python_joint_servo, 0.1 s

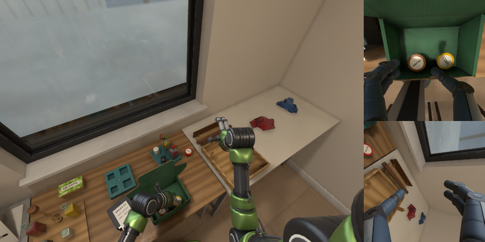R joints 3 2 131 2 -107 -2, 582 -240 379, 91 0 -42, 42 0 91, 79, tips 0 -49 146, 12 47 147, -12 47 147. L joints -28 -23 118 26 -62 126, 338 53 116, 14 4 -99, 29 -96 1, 62, tips 0 22 145, 12 -57 146, -12 -57 146. Torso joints 816. Base. Camera 111 -8 971, 67 -7 -74, -10 -99 0
right.servo_j([0.058, 0.032, 2.280, 0.028, -1.873, -0.041])
right.gripper.move(0.079)
right.move_thumb(0.000, -0.049, 0.146)
right.move_index(0.012, 0.047, 0.147)
right.move_middle(-0.012, 0.047, 0.147)
left.servo_j([-0.485, -0.402, 2.052, 0.452, -1.081, 2.199])
left.gripper.move(0.062)
left.move_thumb(0.000, 0.022, 0.145)
left.move_index(0.012, -0.057, 0.146)
left.move_middle(-0.012, -0.057, 0.146)
torso.move(0.816)
base.move(0.000, 0.000, 0.000)

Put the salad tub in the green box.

right.move_index(0.012, 0.048, 0.147)
right.move_middle(-0.012, 0.048, 0.147)
left.servo_j([-0.497, -0.422, 2.084, 0.407, -1.101, 2.176])
left.gripper.move(0.065)
left.move_thumb(0.000, 0.040, 0.145)
left.move_index(0.012, -0.043, 0.146)
left.move_middle(-0.012, -0.043, 0.147)
